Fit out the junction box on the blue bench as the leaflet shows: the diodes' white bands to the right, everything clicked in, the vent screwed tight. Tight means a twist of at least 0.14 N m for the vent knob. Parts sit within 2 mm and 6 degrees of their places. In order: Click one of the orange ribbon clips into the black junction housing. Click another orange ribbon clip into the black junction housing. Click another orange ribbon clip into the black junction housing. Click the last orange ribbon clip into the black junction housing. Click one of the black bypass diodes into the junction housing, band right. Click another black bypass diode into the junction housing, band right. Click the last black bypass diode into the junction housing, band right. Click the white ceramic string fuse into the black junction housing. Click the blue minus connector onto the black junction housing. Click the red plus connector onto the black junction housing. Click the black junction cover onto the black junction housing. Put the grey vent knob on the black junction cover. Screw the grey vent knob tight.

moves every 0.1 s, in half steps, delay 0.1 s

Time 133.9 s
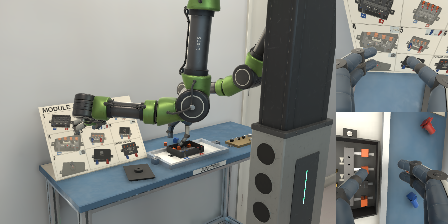C514 R509629641453588500436466569058t500444647i512518647m488519647e583549597 L424594561453557568582500557050t500534646i512467646m488467647e520557505

R443528568505530507500t500543495
R494506509498500500500t500529497i500517500m500516500 L494504509 B500500500
R498506500502494502500t500535496
Rt500538494 L495500505
Rt500534493
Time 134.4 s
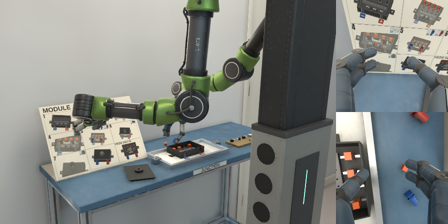C514 R506630646459591497441476577062t500453646i512532647m488532647e575543606 L423595562453558567582500557050t500534646i512467646m488467647e520557505

R491498512511502508500t500535493
R491498512t500536492
Rt500536492 L502500502
R489496514t500536492 L499502504
R489496516t500535492
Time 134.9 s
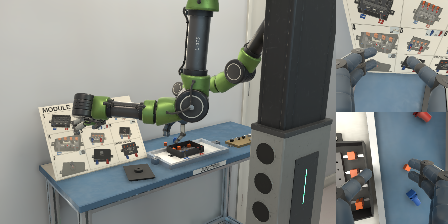C514 R507630644458591499442475577060t500458645i512535647m488535647e577544604 L424594562453557567582500557050t500534646i512467646m488467647e520557505

R489496514t500535492
hold
R489494514
R489494514
R491494514
